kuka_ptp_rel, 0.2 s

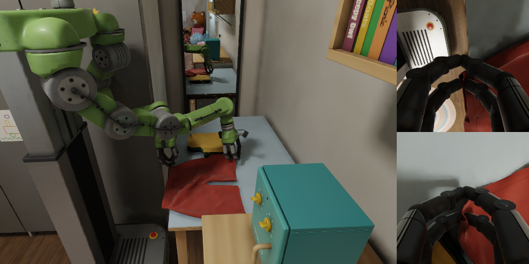R joints -36 38 17 38 133 106 -55, 593 107 802, 21 -13 -97, -52 -85 0, 0, tips 18 -3 146, 18 5 148, -18 6 143, -18 -8 144. L joints -27 -49 47 110 131 130 -29, 288 100 800, 9 -2 -100, 99 -14 9, 0, tips 19 1 146, 18 -8 147, -18 -7 147, -18 8 147. Torso joints 681. Base. Camera 401 -803 1444, 2 88 -48, 100 -4 -2

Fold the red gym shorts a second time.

R: PTP_REL {A1 1.14, A2 -2.92, A3 3.87, A4 2.35, A5 -0.18, A6 3.42, A7 -6.30}
L: PTP_REL {A1 0.77, A2 -0.67, A3 2.99, A4 -1.19, A5 -0.08, A6 2.19, A7 -8.15}
